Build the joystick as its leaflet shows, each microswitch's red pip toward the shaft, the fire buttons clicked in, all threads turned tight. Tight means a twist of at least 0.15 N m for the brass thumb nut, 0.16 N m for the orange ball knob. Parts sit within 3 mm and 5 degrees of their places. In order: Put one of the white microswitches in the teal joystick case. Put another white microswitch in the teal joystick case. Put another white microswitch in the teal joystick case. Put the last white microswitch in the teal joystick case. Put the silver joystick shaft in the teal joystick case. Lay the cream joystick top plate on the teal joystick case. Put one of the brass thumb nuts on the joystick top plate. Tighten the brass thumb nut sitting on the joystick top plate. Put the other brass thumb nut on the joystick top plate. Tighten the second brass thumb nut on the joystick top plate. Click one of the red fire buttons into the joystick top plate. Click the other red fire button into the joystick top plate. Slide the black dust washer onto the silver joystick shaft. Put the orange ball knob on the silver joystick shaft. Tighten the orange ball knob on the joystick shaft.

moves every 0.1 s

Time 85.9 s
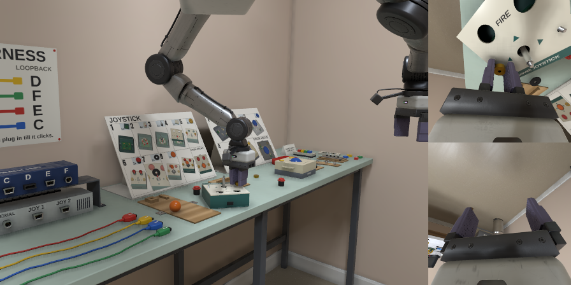C509 R635533485500600500496500600094e592461420 L521578530500600500426500567021e458484551

L501500500500558500500e530491551
L501500500500559500500
L500500500500559500500
L500500500500559500500
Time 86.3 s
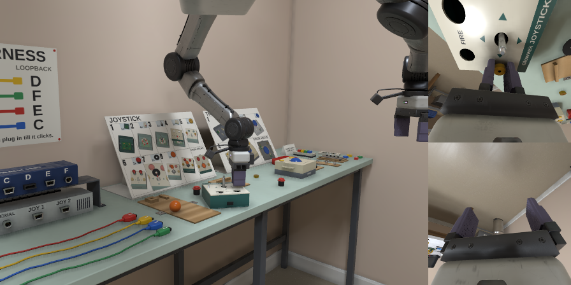C509 R635532485500600500496500600094e592461420 L521578530500600500500500600021e471480570

L500500500500558500500
L500500500500558500500
L500500500500558500500
L500500500500558500500
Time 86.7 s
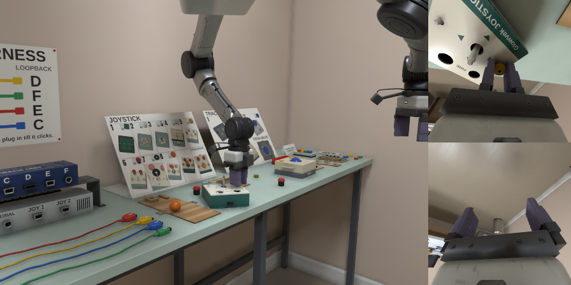C509 R635532485500600500496500600094e592461420 L521578530500600500574500567021e485478580

L500500500500557500500
L500500500501558500500
L500501500501558500500
L500501500500557500500
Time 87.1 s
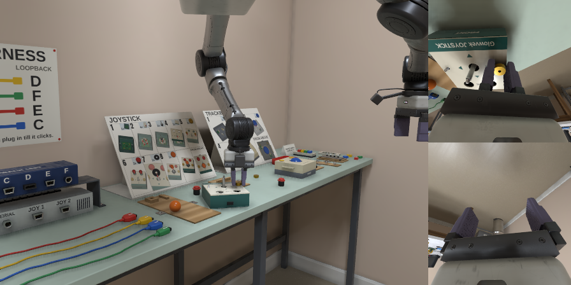C509 R635532485500600500496500600094e592461420 L521578530500600500600500491021e497476585

L500501500500557500500
L500501500500558500500
L500501500500558500500
L500501500500558500500
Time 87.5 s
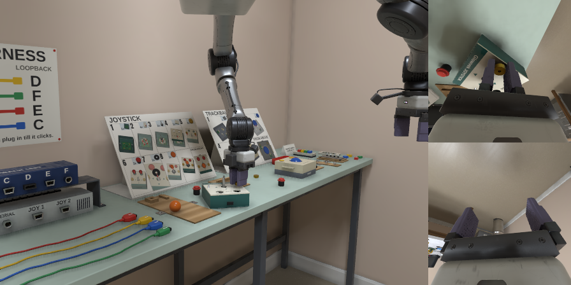C509 R635532485500600500496500600094e592461420 L521578530500600500560500420021e507475587

L500501500500557500500
L500501500500557500500
L500501500500558500500
L500501500500558500500
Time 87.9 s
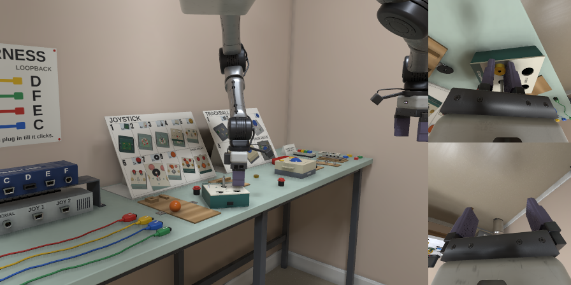C509 R635532485500600500496500600094e592461420 L521578530500600500482500402021e517473587

L500501500500557500500
L500501500500557500500
L500501500500558500500
L500501500500558500500
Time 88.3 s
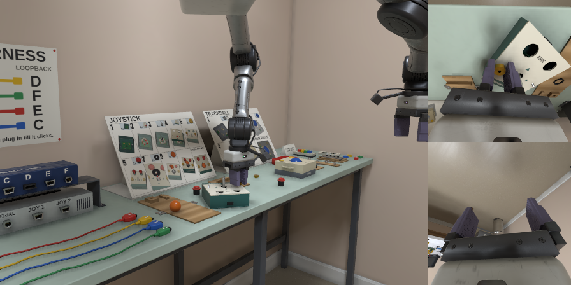C509 R635532485500600500496500600094e592461420 L521578530500600500415500447021e528472586

L500501500500557500510
L500501500500558500509
L500501500500554500500
L501501499500535500500
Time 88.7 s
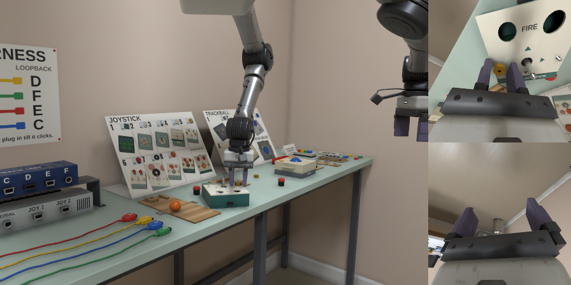C509 R635532485500600500496500600094e592461420 L521579531500600500402500522031e541472582

L501500499
L499500500500502500500
hold
hold
hold
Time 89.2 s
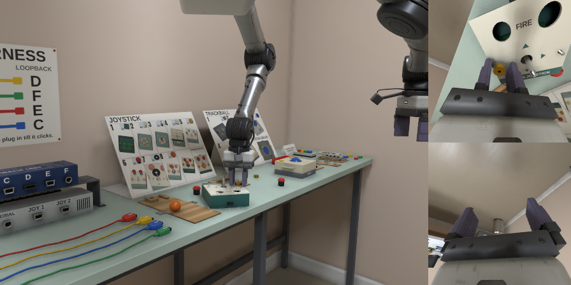C509 R635532485500600500496500600094e592461420 L521579531500600500404500527030e543472581

L500500499500477500500
L500500499500454500500
L499500501500443500500
L500500501500442500500
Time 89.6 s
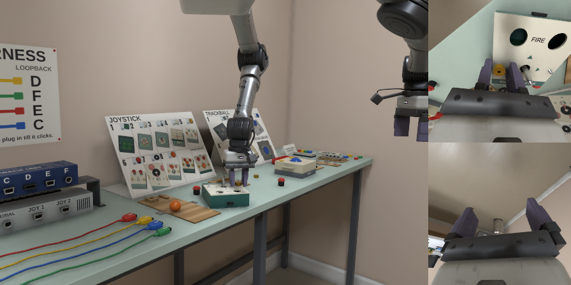C509 R635532485500600500496500600094e592461420 L521579530500600500403500475030e534472584

L501500500500442500500
L500500500500442500500
L500500500500443499500
L500500500500443499500
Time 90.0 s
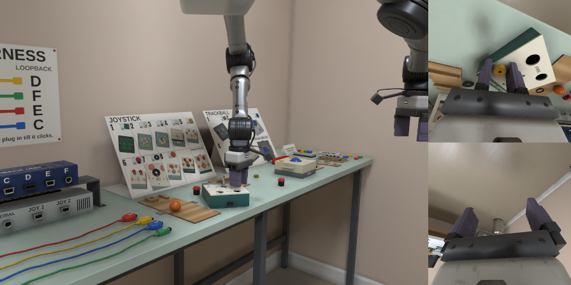C509 R635532485500600500496500600094e592461420 L521579531500600500453500412030e522473587

L500500499500443500500
L500500500500442500500
L500500500500443500500
L500500500500443500500
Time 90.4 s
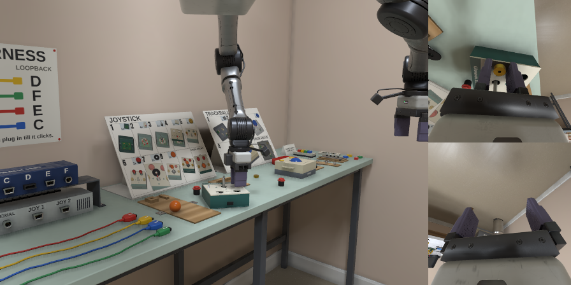C509 R635532485500600500496500600094e592461420 L521579530500600500533500406030e512474587

L500500500500443500500
L500500500500443500500
L500500500500443500500
L500500500501442500500
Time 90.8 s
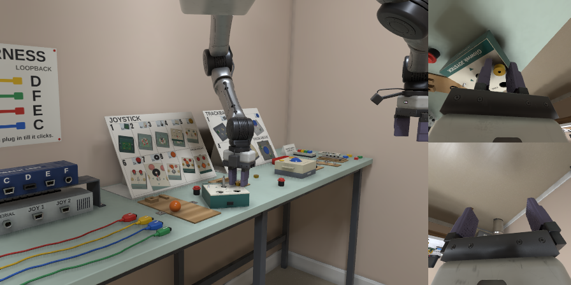C509 R635532485500600500496500600094e592461420 L521579531500600500592500460030e502475586

L500500500501442500500
L500500499500443499500
L500500499500443499500
L500500500500443500500
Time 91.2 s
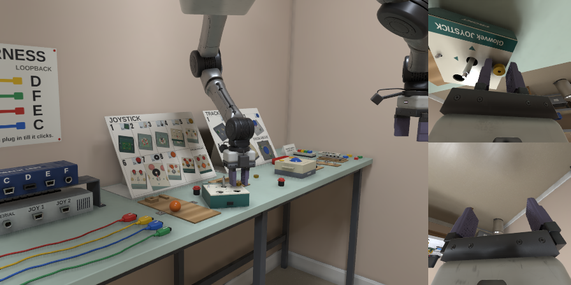C509 R635532485500600500496500600094e592461420 L521578530500600500591500541030e491477582

L500500500500443500500
L500500500500443500500
L499500499500442500500e470505480
L500500500500442500500
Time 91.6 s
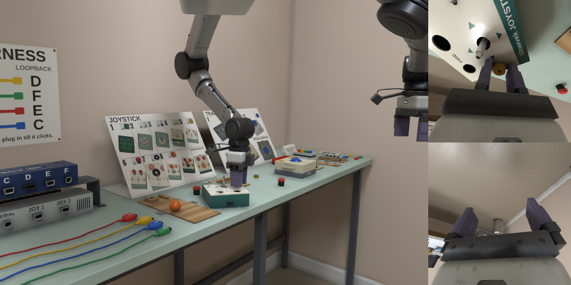C509 R635532485500600500496500600094e592461420 L521578530500600500532500595030e478479575

L500500500501443500500
L500500500501443500500
L500500499500443500500
L500500500500443499500
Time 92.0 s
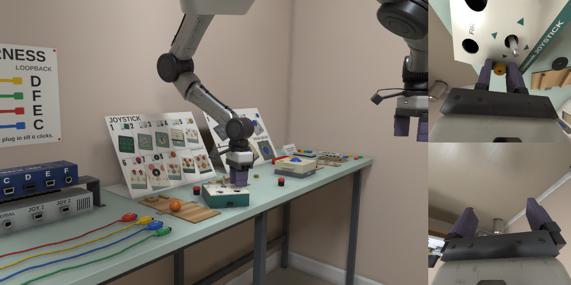C509 R635532485500600500496500600094e592461420 L521578530500600500452500587030e465482562

L500501500500443499500
L500501499500443500500e477509449
L500500500500443500500
L501499500501443500482
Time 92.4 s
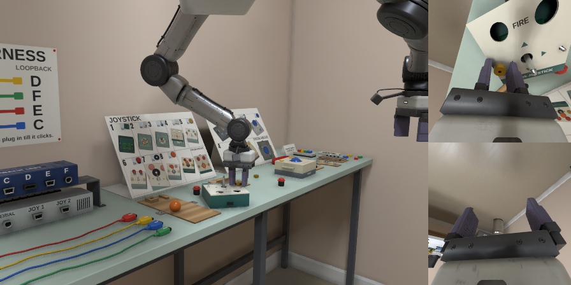C509 R635532485500600500496500600094e592461420 L521578531500600499403500524030e455486541

L499500500501443500500e492508439
L500501499500446500500
L500500500500465500500
L501500500501485500500
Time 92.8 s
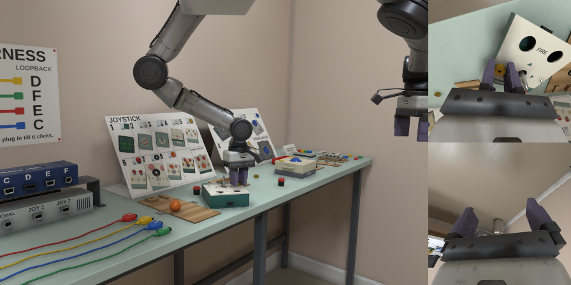C509 R635532484500600500496500600094e592461420 L521578531500600500411500455021e453488519

hold
L501500500500503500500
L501500500500522500500
L501500500500544500500e500494549
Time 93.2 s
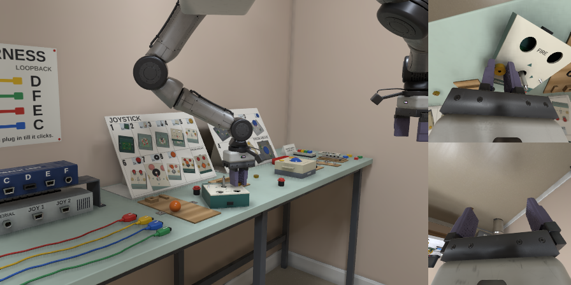C509 R635532484500600500496500600094e592461420 L521578531500600500407500462021e453488521

L501500499500555500500
L501500499500557500500
L501500499500558500500e516492560
L501500499500558500500
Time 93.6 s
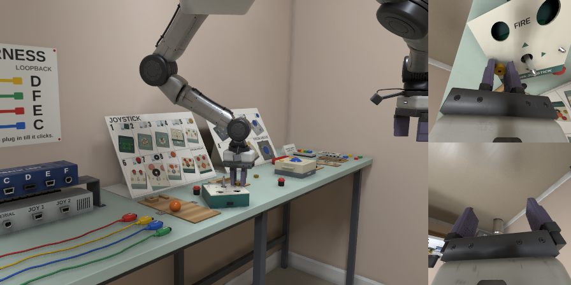C509 R634533485500600500496500600094e592461420 L521578531500600501409500541021e456485545

L500500499500557500500
L500500499500557500500
L500500499500557501500
L500500499500557501500
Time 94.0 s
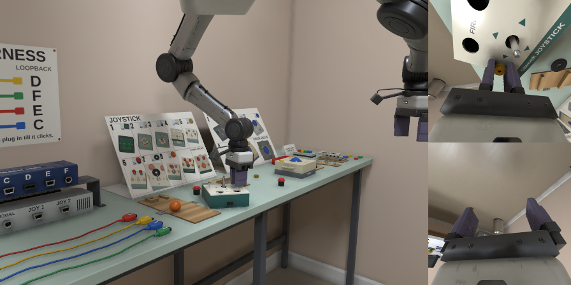C509 R635532485500600500496500600094e592461420 L521579531500600500468500595021e467481565

L500501500500557500500
L500501500500557500500
L500501500500557500500
L500501500500557500500
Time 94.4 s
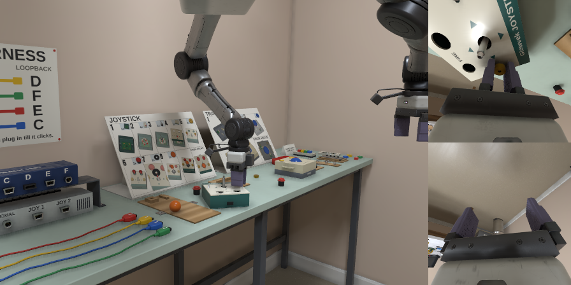C509 R635532485500600500496500600094e592461420 L521579530500600500548500588021e481479577

L500501500500556500500
L500501500500557500500
L500501500501557500500
L500501500501557500500
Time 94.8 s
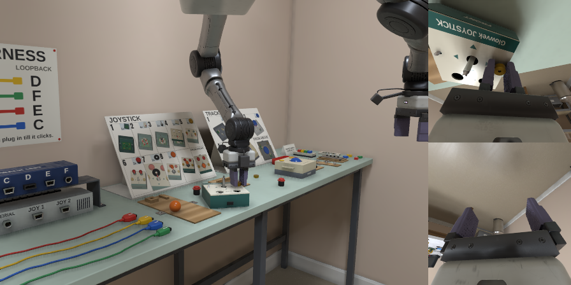C509 R635532485500600500496500600094e592461420 L521579530500600500597500525021e493477583

L500501500500557500500
L500501500500557500500
L500501500500557500500
L500501500500557500500
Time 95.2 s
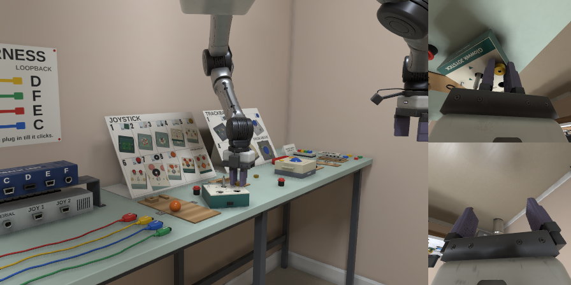C509 R635532485500600500496500600094e592461420 L521579530500600500584500447021e504475586

L501501500500557500500
L501501500500557500500
L501501500500557500500
L501501500500557500500
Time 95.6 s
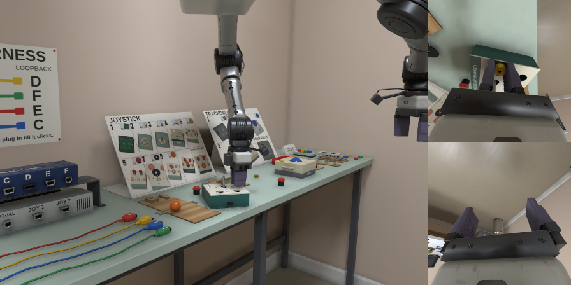C509 R635532485500600500496500600094e592461420 L521579530500600500518500402021e514474587

L501501500500557500500
L501502500500557500500
L501502500500557500500
L501502500500557500500
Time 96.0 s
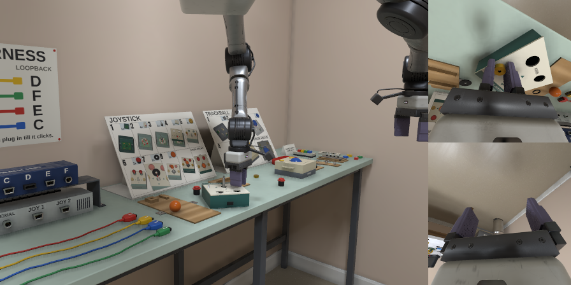C509 R635532485500600500496500600094e592461420 L521579531500600500441500419021e524473587

L501502499500557500500e532499492
L501502499500554500500
L501502499500535500500
L501501499500514500500
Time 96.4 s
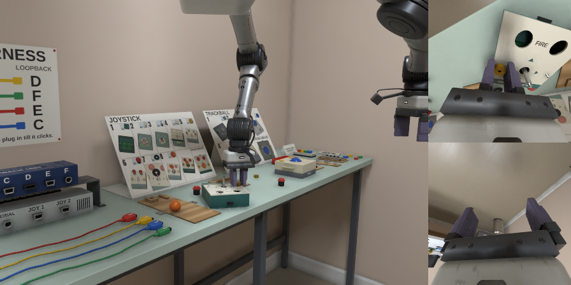C509 R635532485500600500496500600094e592461420 L521579531500600500403500476021e535472584

hold
hold
L501501498500522500500
L501501498500541500500
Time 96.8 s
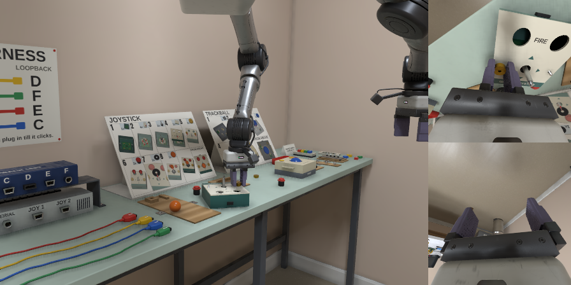C509 R635532485500600500496500600094e592461420 L521579531500600501401500489020e537472583

L501501497499533500500
L500501497499514500500
L500501498
hold
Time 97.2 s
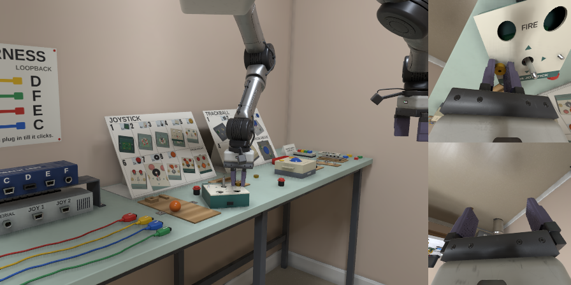C509 R635532485500600500496500600094e592461420 L521579531500600500402500518020e542472581

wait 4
L500501498500500500510
L500501498500499500500
hold
L500501498500496500500
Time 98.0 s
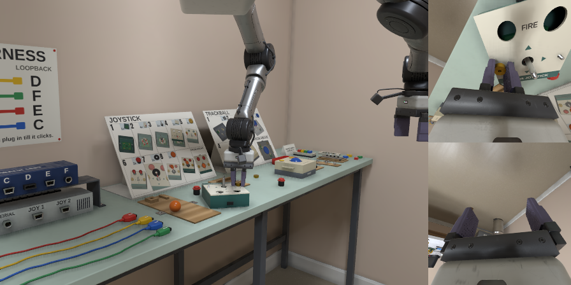C509 R635532485500600500496500600094e592461420 L521579531500600500402500518020e542472581

L500501498500478500500
L500500498500458500500
L499500500500447500500
L500500500500446499500
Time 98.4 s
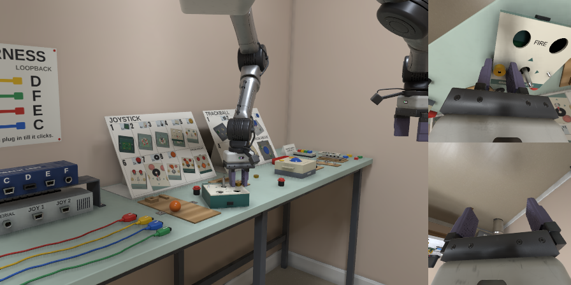C509 R635532485500600500496500600094e592461420 L521579531499600501405500469030e534473584

L501500500500446499500
L500499499499446500500
L500499499499446500500
L500500500500446500500
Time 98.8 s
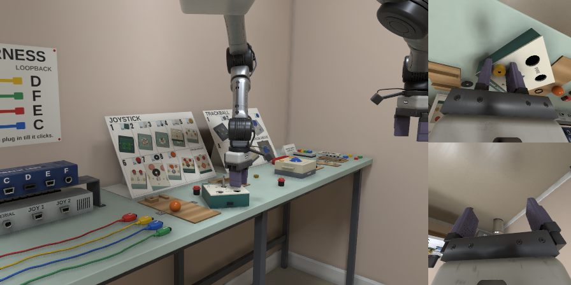C509 R635532485500600500496500600094e592461420 L521579530500600500454500411030e523473587

L500500500500447500500
L500500500500446499500
L500500500501446499500
L500500500500446500500
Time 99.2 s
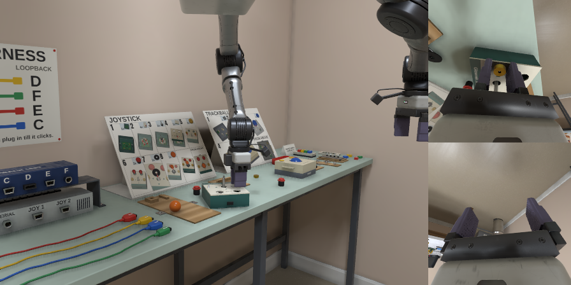C509 R635532485500600500496500600094e592461420 L521579531500600500530500405030e513474587

L500500500500447500500
L500500500500447500482
L500500499500446500500
L500500500500449500500
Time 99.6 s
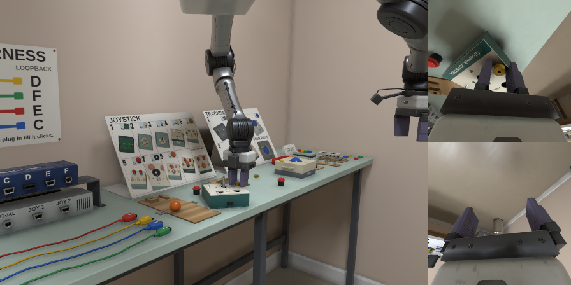C509 R635532485500600500496500600094e592461420 L521579530500600500588500452028e504475586

L500500500500467500500
L500500499500486500500
L500500499500496500500
L500500500500502500500
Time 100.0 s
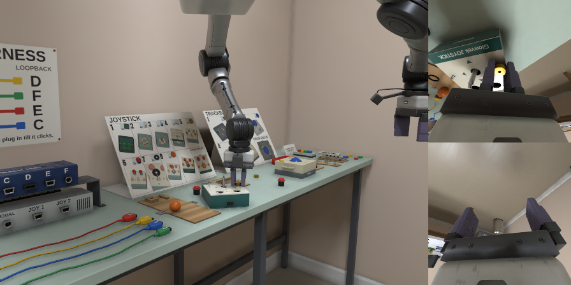C509 R635532485500600500496500600094e592461420 L521579531500600500598500482020e500476585

L500500500500517500500
L500500500500534500500
L500500500500544500500
L500500500500546500500
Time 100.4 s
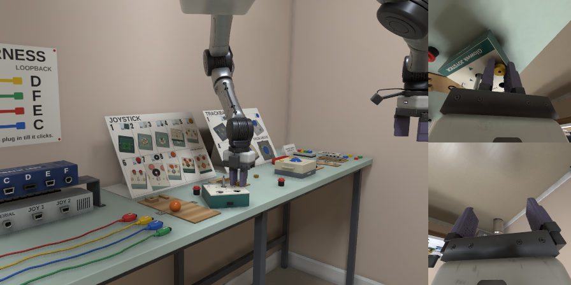C509 R635532485500600500496500600094e592461420 L521579530500600500584500446022e504475586

L501500500500545500500
L501500500500544500500
L501500500500544500500
L500500500500543500500
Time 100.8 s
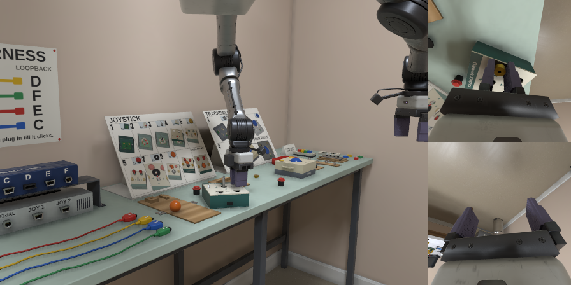C509 R635532485500600500496500600094e592461420 L521579530500600501536501407022e512474587

L500499500499528500500
L500499500499511500500
L500500500500502500500
hold
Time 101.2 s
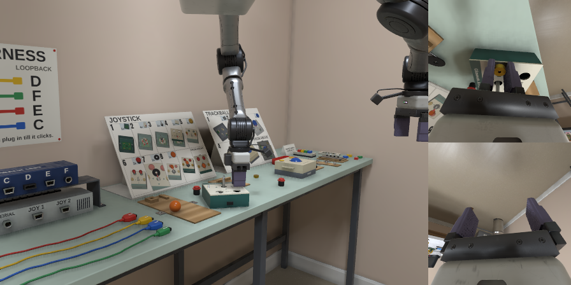C509 R635532485500600500496500600094e592461420 L521579530500600500511500401021e515474587

L500500500500500500510
L500500500500500500509
hold
hold
hold
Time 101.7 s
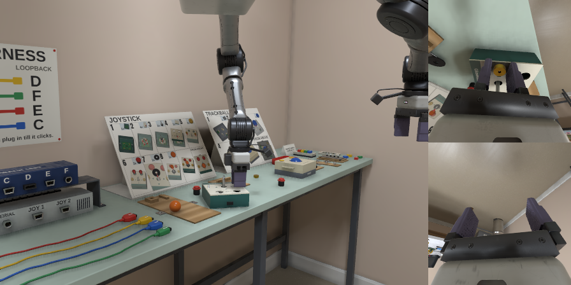C509 R635532485500600500496500600094e592461420 L521579530500600500511500401030e515474587

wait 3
L500495500
L500490501500499500500
L502485506500494500500
L504482513500487500506
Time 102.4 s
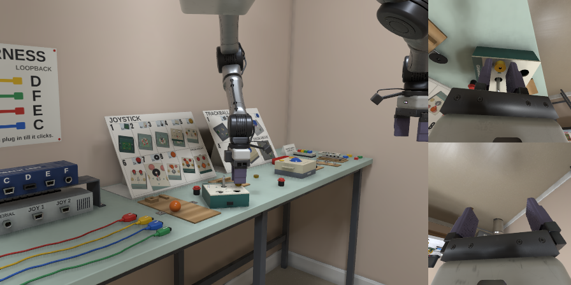C509 R635532485500600500496500600094e592461420 L521575531500600500515500401030e515472589

L508485526500475500500
L512491538500463500500
L515498546500454500500
L516502550500450500500
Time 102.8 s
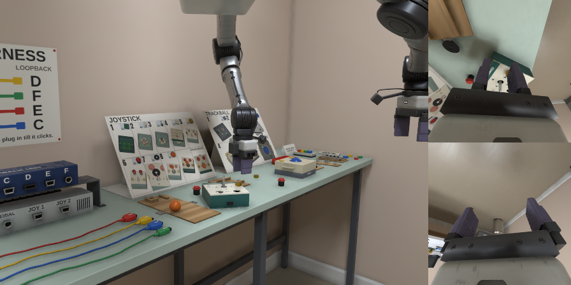C509 R635532485500600500496500600094e592461420 L526571545500600500559500419036e511462596

L516505552500448500500
L516507552500448500500
L517508552500449500500
L517509551500449500500
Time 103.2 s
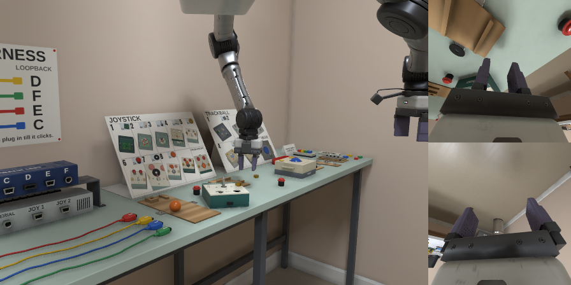C509 R635532485500600500496500600094e592461420 L533574567500600500598500481036e508457599

L517510551501448500500
L516511551501449500500
L516512550500450500500
L516512548500452500500
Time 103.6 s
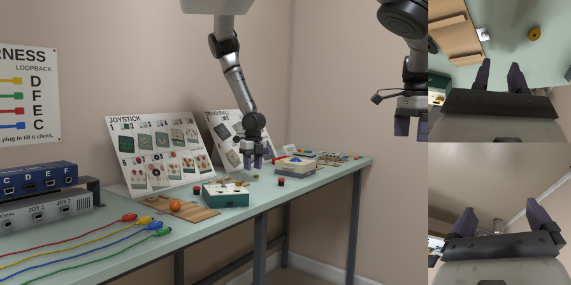C509 R635532485500600500496500600094e592461420 L540578588500600500585500552036e509457599

L514512541500458500500
L510512533500467500500
L506510521500479500500
L504507512501488500500
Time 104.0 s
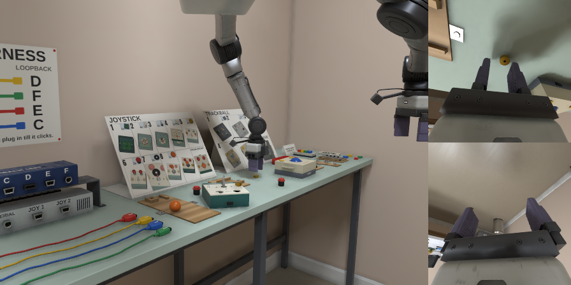C509 R635532485500600500496500600094e592461420 L544583602500600499551501586036e511462596

hold
hold
L500500500500500500500
hold
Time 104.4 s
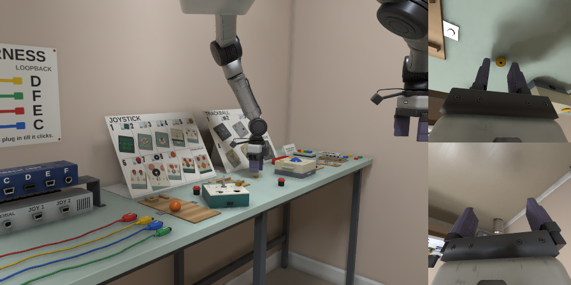C509 R635532485500600500496500600094e592461420 L545584603500600500547500588036e512463595

hold
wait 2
L500503500
L500507501
L501512501
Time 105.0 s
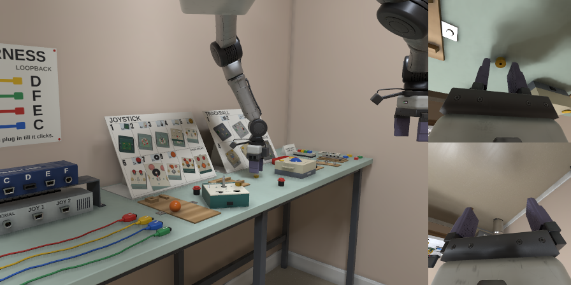C509 R635532485500600500496500600094e592461420 L545585603500600500547500588036e512465594

L501515501500501499478
L501513501
L500508501
L500504501
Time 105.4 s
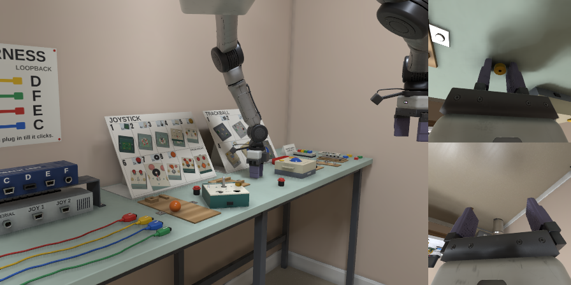C509 R635532485500600500496500600094e592461420 L545590603501600500547500588026e513470591

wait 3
L500500500500500500492
hold
hold
L499496498500498500500
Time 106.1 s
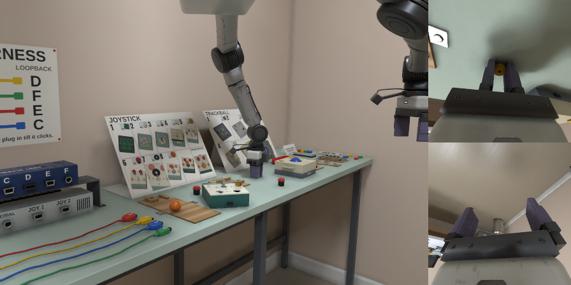C509 R635532485500600500496500600094e592461420 L545590604501600500547500588021e513470590

L497491494500494500500
L491484487500486500500
L486478478500478500500e477480514
L481476470500471500500e463484509
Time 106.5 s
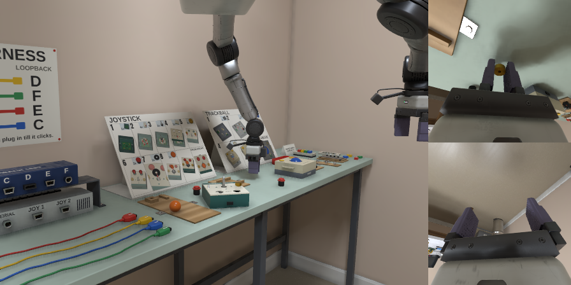C509 R635532485500600500496500600094e592461420 L541583597501600501526499597021e508464595

L478477464500464500500e458488504
L476479461500460500500e460490501
L475479459500457500500e463492499
L473480456500455499500
